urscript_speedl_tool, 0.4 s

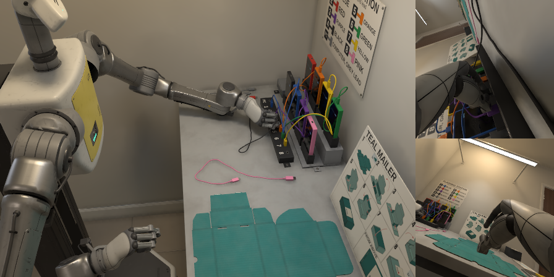R -179 925 662, 82 44 38, 47 -88 2, 9, tips 17 33 122, 18 68 124, 7 47 81, -11 44 71. L 239 978 1237, 93 34 13, -15 3 99, 2, tips 18 -38 122, 19 -63 122, 7 -49 68, -11 -46 60. Base. Camera 1025, -3 65 76, 100 4 0

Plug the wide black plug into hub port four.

speedl(in_tool([0.000, 0.000, 0.000, 0.00, 0.00, 0.00]), a=5) # right
rq_move(233) # right
set_thumb([0.000, 0.000, 0.000]) # right
set_index([0.000, 0.000, 0.000]) # right
set_middle([0.000, 0.000, 0.000]) # right
set_ring([0.000, 0.000, 0.000]) # right
speedl(in_tool([-0.001, 0.001, -0.001, 0.02, 0.00, 0.02]), a=5) # left
rq_move(255) # left
set_thumb([-0.005, 0.046, 0.032]) # left
set_index([-0.011, -0.039, 0.036]) # left
set_middle([0.000, 0.000, -0.003]) # left
set_ring([0.000, -0.003, -0.003]) # left
set_base([0.000, 0.000, 0.000])
